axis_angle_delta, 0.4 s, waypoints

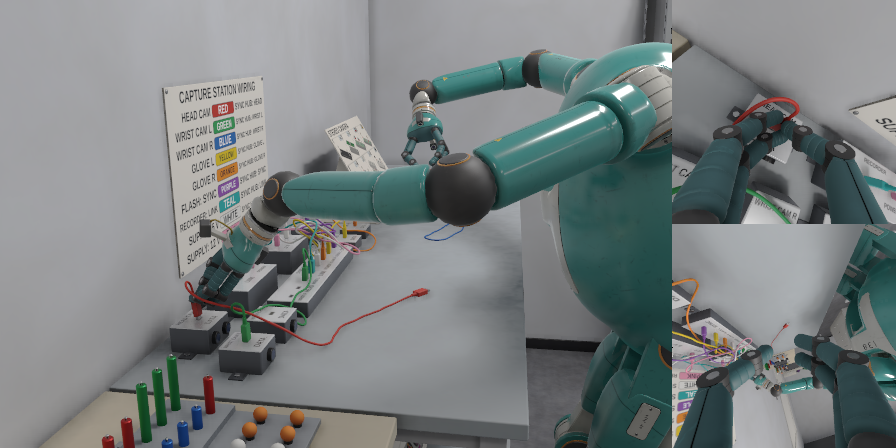R 414 -308 1005, -12 74 -67, -97 7 25, 23, tips 0 -21 145, 12 19 147, -12 19 147. L 708 331 888, 67 0 -74, 39 -85 36, 0, tips 0 6 144, 12 -9 147, -12 -2 145. Base. Camera 201 1359 1275, 25 -94 -24, -97 -25 -3

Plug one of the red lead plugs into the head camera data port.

right position: 0.0 0.0 0.0; gripper: 2.3; thumb: 0.0 0.1 -0.1; index: 0.0 0.0 0.0; middle: 0.0 0.0 0.0
left position: -0.1 0.0 -0.4; rotation: 0.95 -0.31 -0.01 1.8; thumb: 0.0 -0.9 -0.4; index: 0.0 1.1 -0.5; middle: 0.0 0.5 -0.3
base: 0.0 0.0 0.0
